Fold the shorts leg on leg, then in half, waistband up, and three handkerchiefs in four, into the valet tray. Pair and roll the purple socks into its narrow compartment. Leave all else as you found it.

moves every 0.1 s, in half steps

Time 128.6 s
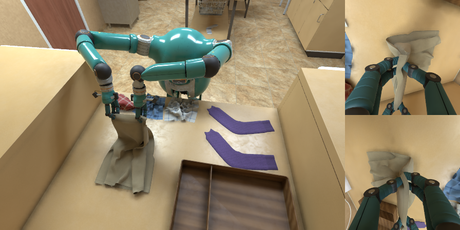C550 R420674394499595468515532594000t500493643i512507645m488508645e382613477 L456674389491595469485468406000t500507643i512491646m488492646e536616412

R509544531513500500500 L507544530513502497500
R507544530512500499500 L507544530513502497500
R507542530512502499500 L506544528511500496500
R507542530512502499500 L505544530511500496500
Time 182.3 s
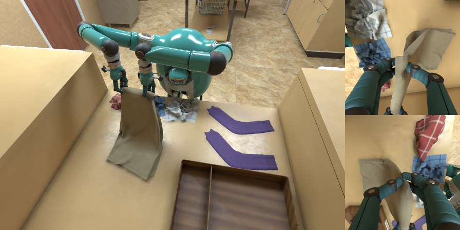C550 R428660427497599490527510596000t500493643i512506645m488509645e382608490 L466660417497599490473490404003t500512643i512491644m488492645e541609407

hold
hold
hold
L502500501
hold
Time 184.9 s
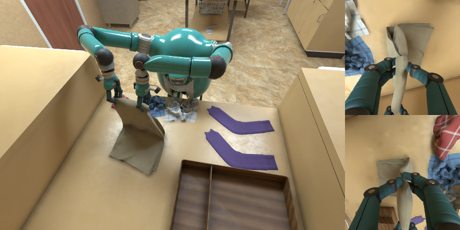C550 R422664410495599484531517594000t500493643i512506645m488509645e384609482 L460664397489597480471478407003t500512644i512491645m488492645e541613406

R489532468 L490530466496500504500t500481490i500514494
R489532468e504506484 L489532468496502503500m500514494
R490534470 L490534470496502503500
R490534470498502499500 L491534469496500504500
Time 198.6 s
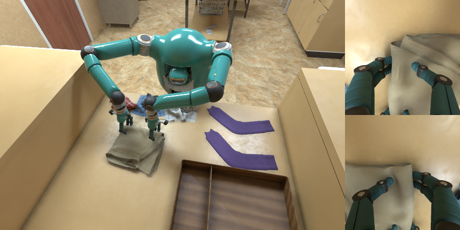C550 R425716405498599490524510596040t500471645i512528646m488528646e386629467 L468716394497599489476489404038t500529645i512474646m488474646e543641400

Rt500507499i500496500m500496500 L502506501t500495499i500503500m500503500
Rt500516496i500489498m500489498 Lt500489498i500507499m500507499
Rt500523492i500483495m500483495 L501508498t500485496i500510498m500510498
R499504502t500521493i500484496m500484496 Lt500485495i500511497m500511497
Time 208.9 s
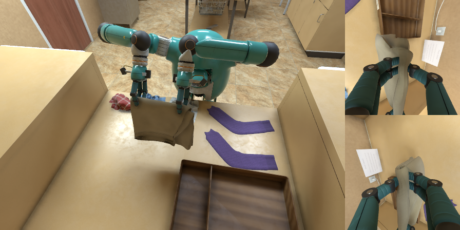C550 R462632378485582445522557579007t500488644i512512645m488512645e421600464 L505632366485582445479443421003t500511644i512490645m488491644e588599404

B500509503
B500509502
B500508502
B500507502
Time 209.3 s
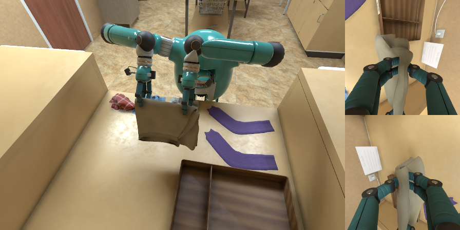C550 R467632376486582445521557579007t500488644i512512645m488512645e425600462 L510632365485582445479443421003t500511644i512490645m488491644e592599403

B500506502
B500506501
B500505501
B500504501
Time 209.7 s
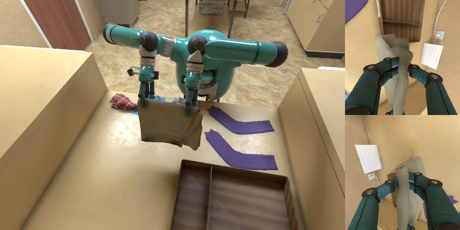C550 R470632375486582444521557579007t500488644i512512645m488512645e428600461 L513632364486582445480443421003t500511644i512490645m488491644e595599403

B500503501
hold
B500501500
hold
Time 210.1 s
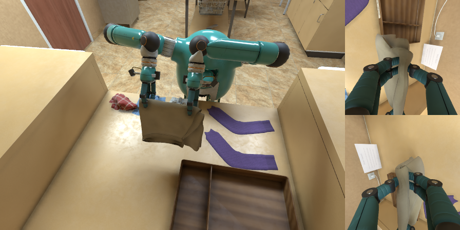C550 R471632375486582444520557579007t500488644i512512645m488512645e429600461 L514632364486582445480443420003t500511644i512490645m488491644e596599403

hold
hold
hold
hold
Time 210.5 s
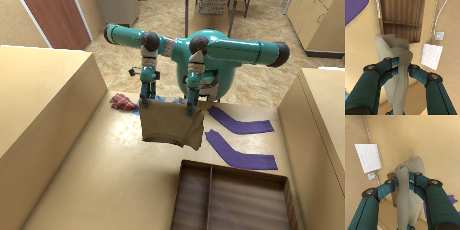C550 R471632375486582444520557579007t500488644i512512645m488512645e429600461 L514632364486582445480443420003t500511644i512490645m488491644e596599403

hold
hold
hold
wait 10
B499500503
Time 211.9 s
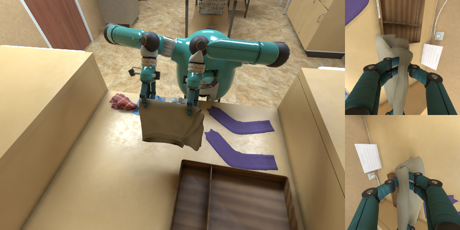C550 R471632375486582444520557579007t500488644i512512645m488512645e429600461 L514632364486582445480443420003t500510644i512490645m488491645e596599403

B495501513
B491503523
B491503523
B495502513
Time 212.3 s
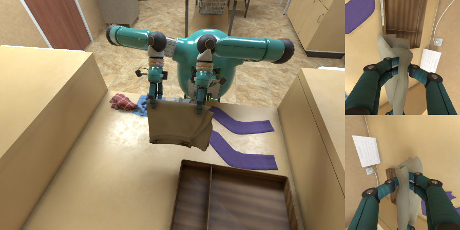C550 R480632374489582444516557580007t500488644i512512645m488512645e432600457 L524632366489582444484443420003t500510644i512490645m488491645e602599408

B499502504
hold
hold
hold
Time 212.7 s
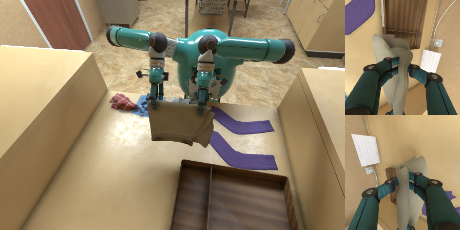C550 R480632373489582444516557581007t500488644i512512645m488512645e433600456 L524632365489582444484443419003t500510644i512490645m488491645e604599409

hold
hold
hold
hold
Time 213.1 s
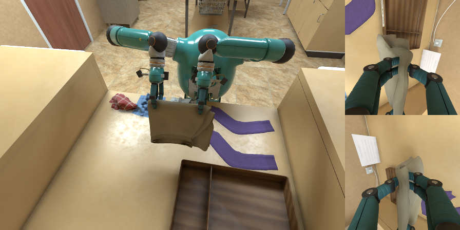C550 R480632373489582444516557580007t500488644i512512645m488512645e433600456 L524632365489582444484443419003t500510644i512490645m488491645e604599409

hold
hold
hold
R500500500 L500500500
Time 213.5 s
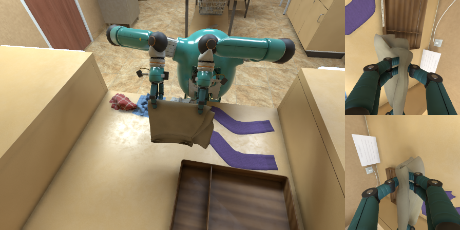C550 R480632374489582444516557580007t500488644i512512645m488512645e433600456 L524632365489582444484443419003t500510644i512490645m488491645e604599409

hold
hold
hold
hold
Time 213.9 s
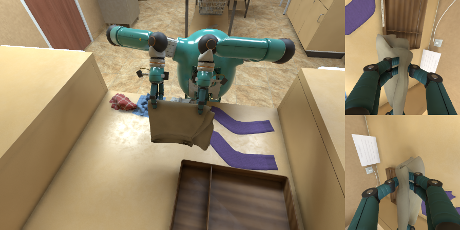C550 R480632373489582444516557580007t500488644i512512645m488512645e433600456 L524632365489582444484443419003t500510644i512490645m488491645e604599409

hold
hold
hold
hold
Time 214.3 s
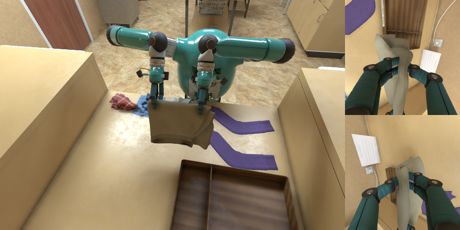C550 R480632373489582444516557580007t500488644i512512645m488512645e433600456 L524632365489582444484443419003t500510644i512490645m488491645e604599409

hold
hold
hold
hold
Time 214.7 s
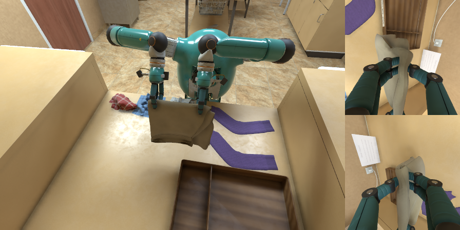C550 R480632373489582444516557580007t500488644i512512645m488512645e433600456 L524632365489582444484443419003t500510644i512490645m488491645e604599409

hold
hold
hold
hold
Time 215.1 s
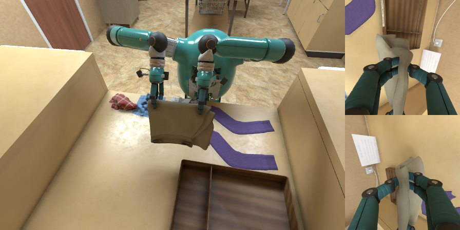C550 R480632373489582444516557580007t500488644i512512645m488512645e433600456 L524632365489582444484443419003t500510644i512490645m488491645e604599409

hold
hold
hold
hold
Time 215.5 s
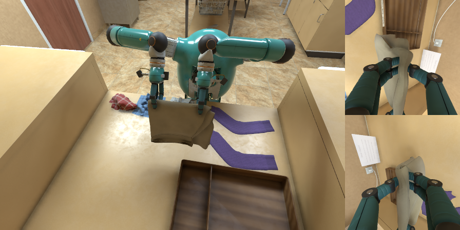C550 R480632373489582444516557580007t500488644i512512645m488512645e433600456 L524632365489582444484443419003t500510644i512490645m488491645e604599409

hold
hold
B501499503
B503496516
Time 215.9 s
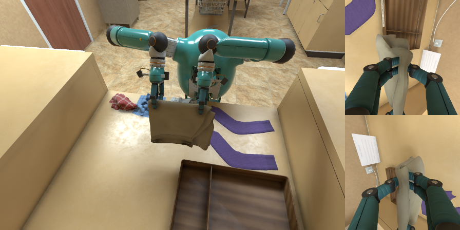C550 R481632373490582444515557580007t500488644i512512645m488512645e433600456 L525632365489582444485443419003t500510644i512490645m488491645e604599409

B505493532
B507490541
B507491537
B504495522
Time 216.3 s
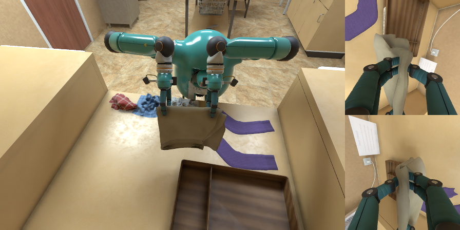C550 R490633364496582443507557582007t500488644i512512645m488512645e434600442 L535632360495582443494443418003t500510644i512490645m488491645e609599413

hold
hold
hold
hold
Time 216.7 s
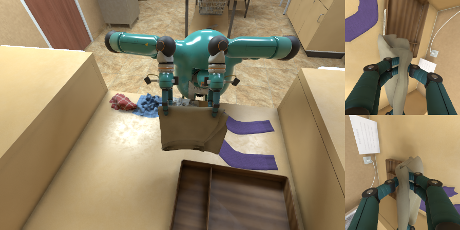C550 R491632364496582443506557582007t500488644i512512645m488512645e435600441 L536632361495582443494443418003t500510644i512490645m488491645e610599413

hold
hold
hold
hold
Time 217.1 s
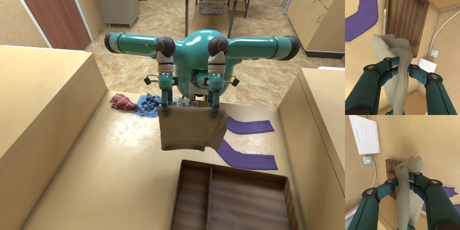C550 R491632364496582443506557582007t500488644i512512645m488512645e435600441 L536632361496582443494443418003t500510644i512490645m488491645e610599413

hold
hold
hold
hold
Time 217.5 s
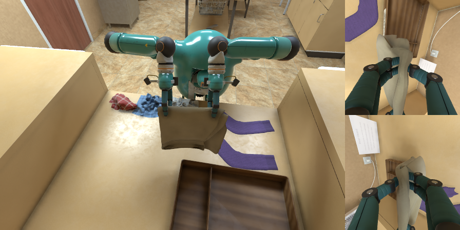C550 R491632364496582443506557582007t500488644i512512645m488512645e435600441 L536632360496582443494443418003t500510644i512490645m488491645e610599413

hold
hold
hold
hold
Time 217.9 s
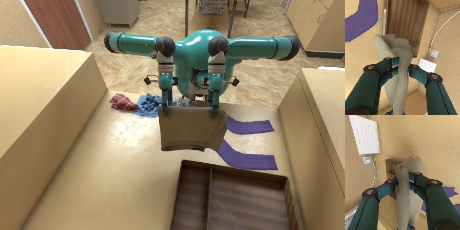C550 R491632364496582443506557582007t500488644i512512645m488512645e435600441 L536632360496582443494443418003t500510644i512490645m488491645e610599413

hold
hold
hold
hold
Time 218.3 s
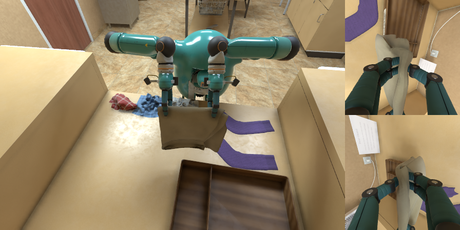C550 R491632364496582443506557582007t500488644i512512645m488512645e435600441 L536632361496582443494443418003t500510644i512490645m488491645e610599413

hold
hold
hold
hold
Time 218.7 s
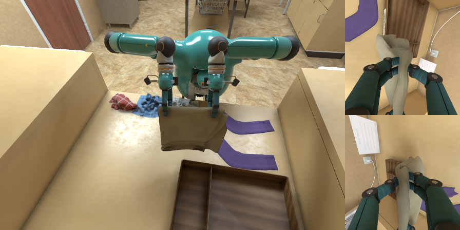C550 R491632364496582443506557582007t500488644i512512645m488512645e435600441 L536632360496582443494443418003t500510644i512490645m488491645e610599413

hold
R515500497498500499500 L514500494497500501500
R531500491496500500500 L530500486496502500500
R539500489494498499500 L539500481496502500500
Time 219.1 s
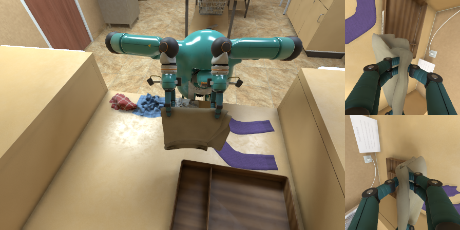C550 R495632363496581441506559581007t500488644i512512645m488512645e436599439 L540632359495581441493441419003t500510644i512490645m488491645e613599413

R538498488494498499500 L539500480493502501500
R536500487494500499500 L538500479493502501500
R539500486492500498500 L538500479493502501500
R539500484492498498500 L539500477493502501500
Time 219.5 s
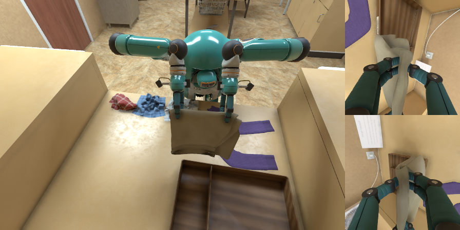C550 R504632359498578437507563578007t500488644i512512645m488512645e441599435 L548632354494578437492437423003t500510644i512490645m488491645e621601414

R538500483492498498500 L539498477493502501500
R537500481494498499500 L537498476493504501500
R537498481494498499500e529494483 L538500474493504501500
R538500479492500498500e528494485 L540500471493502501500
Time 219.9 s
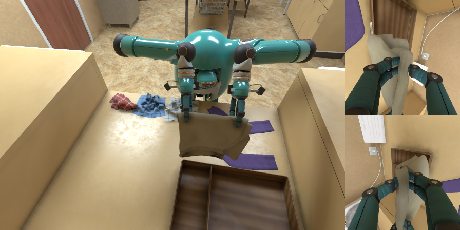C550 R512632355499575434506566575007t500488644i512512645m488512645e447598431 L556632348491575434491433426003t500511644i512490645m488491645e628604415

R538500479491500500500 L538498470493502501500
R537500476491498500500 L538502470493502501500
R535496475490498497500 L536498469492502503500
R533500474492498498500 L536500469493502501500
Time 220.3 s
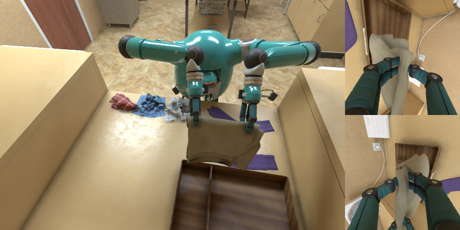C550 R520632350500571429507570571007t500488644i512512645m488512645e453598427 L564632341489571430491429430003t500511644i512490645m488491645e634606416

R534500472492498498500 L534500468491502500500
R534500472492498498500 L534500468491504500500
R532500472492500498500m500485494 L535500466492504503500
R531500471492500498500 L533498465492502503500e521508508
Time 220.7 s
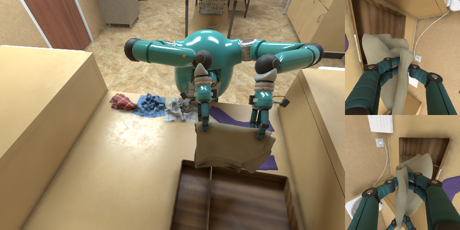C550 R527632343501567426507574567007t500488644i512512645m488512645e460600423 L571632334487567427490426434003t500511644i512490645m488491645e639609417

R531500471489498499500 L532498464491502500500e513506505
R529500470489498499500 L530500464491502500500e513508505
R527504469492498498500i500485494 L528506463493504501500
R527498469492498498500 L528496463490504502500
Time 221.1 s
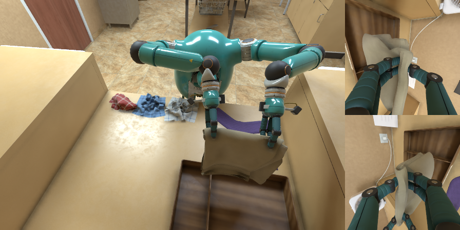C550 R533632336503562422507578562007t500488644i512511645m488512645e466601420 L577632326485562423488422439003t500511644i512491645m488491645e642611418

R524502470492498498500 L528502463490502502500
R523500469490498497500 L525500463490502502500
R521500468489500499500 L523498463491502500500
R521500463487498498500 L523500460490500502500
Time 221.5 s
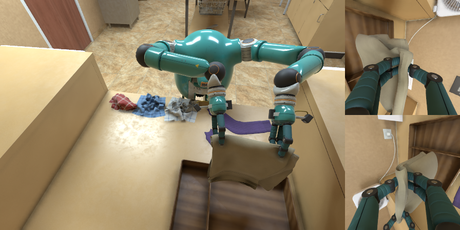C550 R538633330504558419507581558007t500488644i512511645m488512645e472603417 L581632319483558420488418444003t500511644i512491645m488491644e643614417

R520500461486496497500 L522502457488498501500
R518502455486496497500t500521489 L522504453487498500500
R516502450487496495500 L521502450486498502500
R516504446487496495500 L520504447487498503500
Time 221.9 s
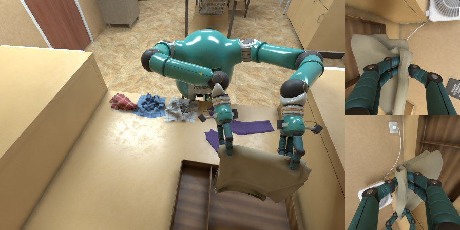C550 R543633321507550414508586551007t500488644i512511645m488512645e477608414 L586633309484550415489414451003t500511644i512491645m488491644e642618415

R516504443486496497500 L519504445488498501500
R514506442486496497500e530522489 L517504444487498500500
R511506443486496497500 L515508445487498500500
R507506445484496496500 L515508449487498503500
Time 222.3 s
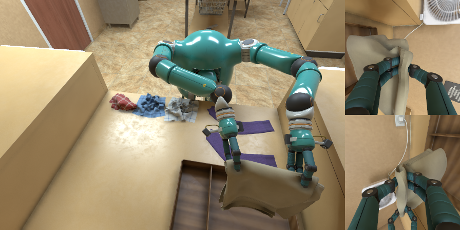C550 R547634307511541409509591541007t500488644i512511645m488512645e485613411 L590634295485542411490409459003t500511644i512491645m488491644e637622411

R507504447484496496500m500484493 L512504450487498503500
R505508451486496497500 L510508454488496501500
R503508454486496497500 L508510457487496500500
R500510460487498495500 L506508462487498500500
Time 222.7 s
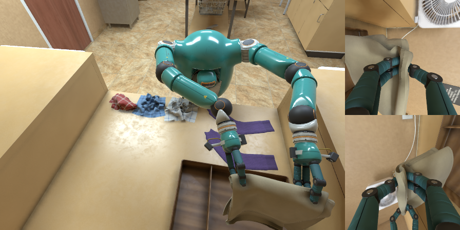C550 R548636298514532406509594534007t500488644i512511645m488512645e491620409 L591636286486535407492406466002t500511644i512491645m488491644e631626408

R498510468488498496500 L503510468488498501500
R497510476488496496500 L500510473490498502500
R497512480490496497500 L497514479492498503500
R495518484492498498500 L498518481493498501500
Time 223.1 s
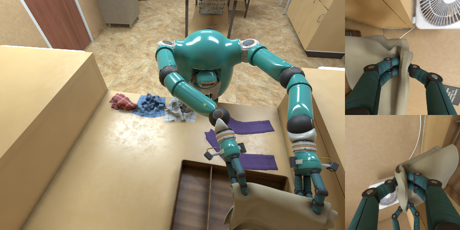C550 R548639292517524405511596527006t500488645i512511645m488512645e495625408 L591638280486528405494404473002t500511644i512491645m488491644e626630405

R495526488 L497526483
R494532490 L498534486497500501500
R494538490498500499500 L497538487497500501500
R496542491496500498500 L499540488
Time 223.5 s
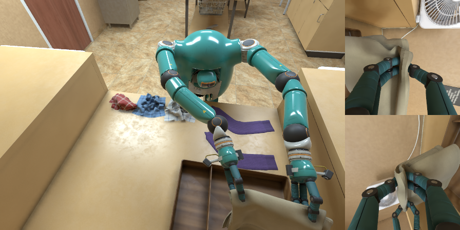C550 R548646289517523404511596525006t500488645i512511645m488512645e496630408 L590646277486526404494403475002t500511644i512491645m488491644e623634404

R495542493496498498500 L498544490498500499500
R496544496 L499544493497500501500
R496540498498500499500 L501540494497500501500
R498524499 L502524496
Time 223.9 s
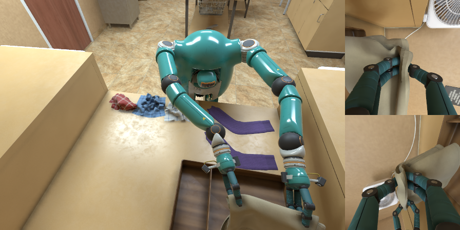C550 R548655289518521404512596524006t500488645i512511645m488512645e496636407 L590655275486525404494403476002t500511644i512491645m488491644e621640403

R496506500498500499500
hold
L500500500
Le497494501
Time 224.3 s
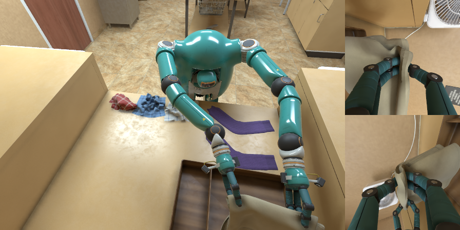C550 R548655289518521404512596523006t500488645i512511645m488512645e496637407 L590655275486524404494403476002t500511644i512491645m488491644e620641403

hold
hold
hold
hold
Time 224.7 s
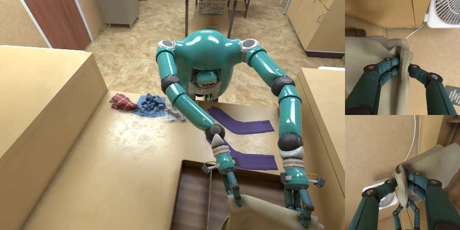C550 R548655289518521404512596523006t500488645i512511645m488512645e496637407 L590655275486524404494403476002t500511644i512491645m488491644e620640403

hold
hold
hold
hold
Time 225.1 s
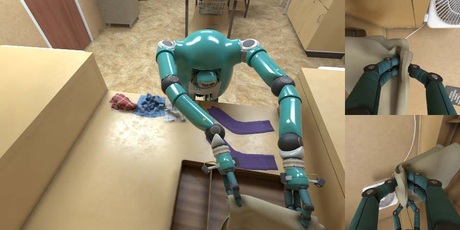C550 R548655289518521404512596523006t500488645i512511645m488512645e496637407 L590655275486524404494403476002t500511644i512491645m488491644e620640403

hold
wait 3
R496512496502500501500 L502512496501498498500
R495528493504500502500 L501528494503498499500
R496540494505502503500 L499538493505500498500
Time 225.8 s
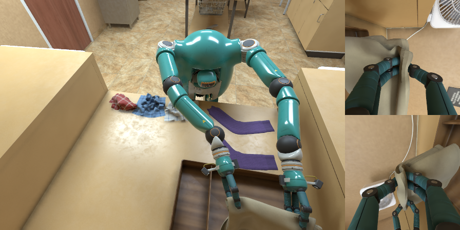C550 R548659288518523404511596525006t500488645i512511645m488512645e498638407 L590659274487526404494403475002t500511644i512491645m488491644e618641403

R496538496506502501500 L501538494507500499500
R496538498506502501500 L500538496507500499500
R496540500506502501500 L500540500507500499500
R497540505510502503500 L502540505512500499500
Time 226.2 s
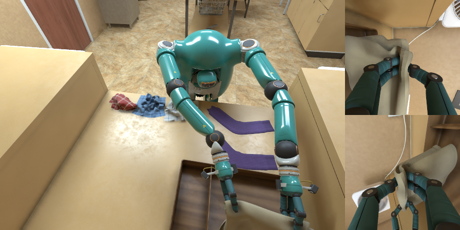C550 R547668287516528405511595530006t500488644i512511645m488512645e501643408 L590668274486532406493405469002t500511644i512491645m488491644e614644402

R501540512514502503500 L505540512514500498500
R502540519516502504500 L507538522515500497500
R503540526516500504500 L508538529517498497500
R503534529516500504500 L509536531517498497500
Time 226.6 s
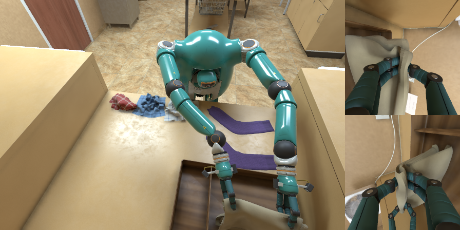C550 R548677292515539409508591541006t500488644i512511645m488512646e500644407 L591677279488543410491410458002t500511644i512491645m488491644e618645403

R503532529516502504500 L507532530517500497500
R503530529516502504500e487488498 L509528531517500497500
R504528531516500504500e486486497 L508526533516500499500i500514494
R505522534514500503500 L510524534516500499500
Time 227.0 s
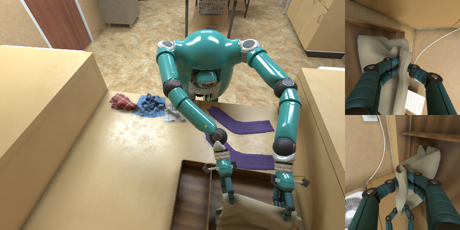C550 R549683297513548413507587549006t500488644i512511645m488512646e497642407 L592683285488552415490414449002t500511644i512491645m488491644e625644404

R507520535514502503500 L510522534515500497500
R505518534513502502500 L508518533515500497500
R506516532513500502500 L509516531514500498500
R503508520 L505508521
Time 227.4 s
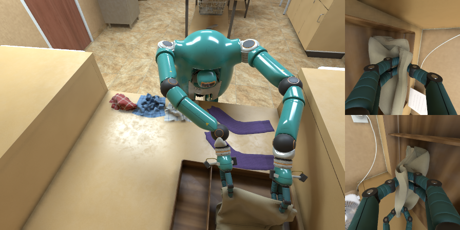C550 R551687305511557419506581558006t500488644i512511646m488513646e495640407 L594687292489561422489421440002t500510644i512491645m488491645e631643406

hold
L502500501
hold
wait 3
R501508507506500501500 L504508509507500499500
